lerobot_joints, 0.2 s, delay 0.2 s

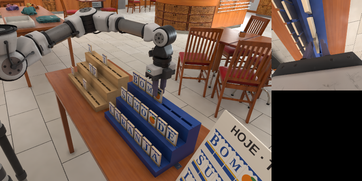R joints -21 104 91 95 76 88 17, 715 -243 197, 0 0 -100, 100 0 0, 26. Torso joints 661. Base. Camera 269 -709 592, 49 69 -52, 82 -57 2
{"j1.pos": -21.1, "j2.pos": 103.7, "j3.pos": 91.0, "j4.pos": 95.0, "j5.pos": 76.4, "j6.pos": 87.8, "j7.pos": 16.5, "grip.pos": 24, "t1.pos": 661.0, "forward.pos": 0.0, "left.pos": 0.0, "turn_left.pos": 0.0}

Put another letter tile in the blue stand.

{"j1.pos": -29.2, "j2.pos": 108.2, "j3.pos": 84.5, "j4.pos": 98.9, "j5.pos": 71.1, "j6.pos": 92.4, "j7.pos": 19.0, "grip.pos": 24, "t1.pos": 660.9, "forward.pos": 0.0, "left.pos": 0.0, "turn_left.pos": 0.0}
